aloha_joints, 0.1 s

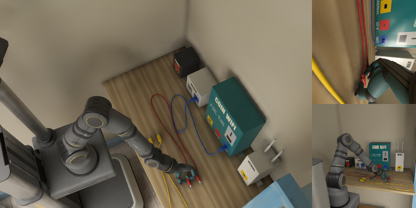R joints -8 27 -37 128 1 -21 -35, 447 -257 842, 2 -66 -76, 100 2 0, 11, tips 14 23 90, 14 56 92, 5 37 62. Torso joints 494. Base. Camera 251 -518 2254, 13 41 -90, 93 -37 -4
[-0.132, 0.478, -0.649, 2.231, 0.018, -0.372, -0.618, 0.14, 0.014, 0.023, 0.090, 0.014, 0.056, 0.092, 0.005, 0.037, 0.062, 0.494, 0.000, 0.000, 0.000]

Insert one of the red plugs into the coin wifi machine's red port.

[-0.131, 0.481, -0.648, 2.230, 0.018, -0.373, -0.617, 0.10, 0.015, 0.026, 0.090, 0.015, 0.053, 0.092, 0.005, 0.037, 0.062, 0.494, 0.000, 0.000, 0.000]
